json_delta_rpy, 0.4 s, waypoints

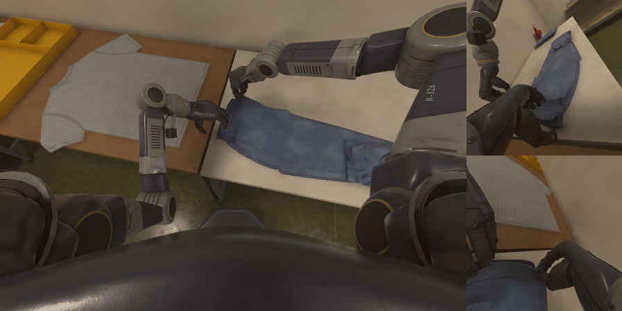R 586 -21 930, -1 -1 -100, 77 63 -1, 0, tips 16 37 125, 22 52 126, 9 52 127, -12 47 122, -28 49 109. L 448 69 905, 5 -20 -98, -22 95 -21, 63, tips 15 -8 124, 21 -86 125, 4 -86 125, -12 -86 122, -27 -88 109. Base. Head 0 66. Camera 94 0 1458, 40 0 -91, 0 -100 0

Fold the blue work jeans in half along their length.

{"right": {"position": {"x": -1.4, "y": -1.0, "z": 2.8}, "rotation": {"roll": 0.5, "pitch": -0.3, "yaw": 0.7}, "thumb": {"thumb_x": 5.1, "thumb_y": 38.2, "thumb_z": -20.4}, "index": {"index_x": -2.7, "index_y": -21.8, "index_z": -10.6}, "middle": {"middle_x": -3.4, "middle_y": -13.5, "middle_z": -7.4}, "ring": {"ring_x": 0.0, "ring_y": -0.1, "ring_z": 0.0}, "little": {"little_x": 0.1, "little_y": 0.9, "little_z": -0.1}}, "left": {"position": {"x": 1.4, "y": 0.1, "z": 1.9}, "rotation": {"roll": 0.0, "pitch": 0.2, "yaw": -2.3}, "grip": 0.66, "thumb": {"thumb_x": 0.1, "thumb_y": -0.1, "thumb_z": 0.0}, "index": {"index_x": 0.0, "index_y": 0.1, "index_z": 0.0}, "middle": {"middle_x": 0.0, "middle_y": -0.7, "middle_z": -0.4}, "ring": {"ring_x": 0.0, "ring_y": -0.2, "ring_z": 0.0}, "little": {"little_x": -0.6, "little_y": -0.2, "little_z": 0.6}}}
